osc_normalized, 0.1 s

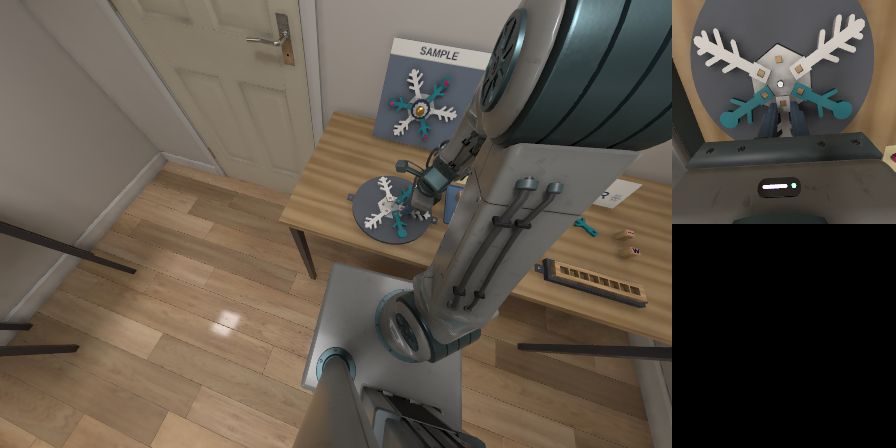R 376 47 826, 2 19 -98, 100 -10 0, 17. Base. Head 14 63. Camera -15 166 1407, 44 11 -89, 25 -97 0

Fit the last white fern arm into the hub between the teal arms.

[0.001, 0.000, 0.000, 0.010, 0.013, 0.001, 0.51, 0.000, 0.000, 0.000, 0.000, 0.000]
